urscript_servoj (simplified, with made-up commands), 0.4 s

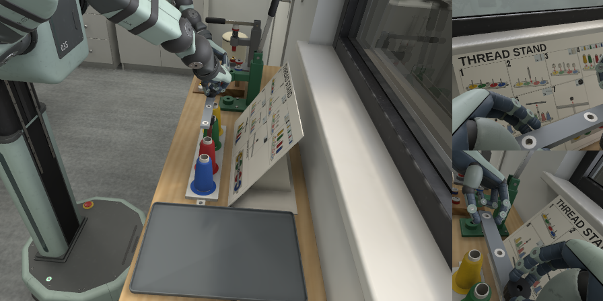R joints 129 20 34 105 -1 -12 -30, 495 -5 1009, -23 30 -92, 77 64 1, 14, tips 9 27 103, 25 49 104, 5 58 106, -9 36 47. L joints 122 58 37 121 6 9 -22, 495 130 992, -1 -71 -70, -100 1 0, 21, tips 13 -23 105, 20 -56 106, 6 -56 105, -8 -34 55. Torso joints 754. Base. Camera 558 -788 1430, -1 78 -62, 100 6 7
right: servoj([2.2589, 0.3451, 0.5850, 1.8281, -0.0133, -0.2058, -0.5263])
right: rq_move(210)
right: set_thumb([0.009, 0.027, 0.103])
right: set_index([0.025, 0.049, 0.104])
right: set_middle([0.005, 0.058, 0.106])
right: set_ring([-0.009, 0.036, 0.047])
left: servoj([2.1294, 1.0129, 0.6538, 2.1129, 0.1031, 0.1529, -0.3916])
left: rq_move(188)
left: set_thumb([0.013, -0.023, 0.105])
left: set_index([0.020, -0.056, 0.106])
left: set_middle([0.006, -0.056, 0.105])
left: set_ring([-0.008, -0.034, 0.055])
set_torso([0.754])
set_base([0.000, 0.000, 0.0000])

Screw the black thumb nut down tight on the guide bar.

right: servoj([2.2581, 0.3379, 0.5870, 1.8238, -0.0095, -0.2089, -0.5213])
right: rq_move(205)
right: set_thumb([0.010, 0.026, 0.103])
right: set_index([0.026, 0.049, 0.104])
left: servoj([2.1298, 1.0137, 0.6535, 2.1130, 0.1031, 0.1522, -0.3920])
left: rq_move(190)
left: set_index([0.020, -0.057, 0.105])
left: set_middle([0.006, -0.055, 0.105])
set_base([0.000, 0.000, 0.0001])
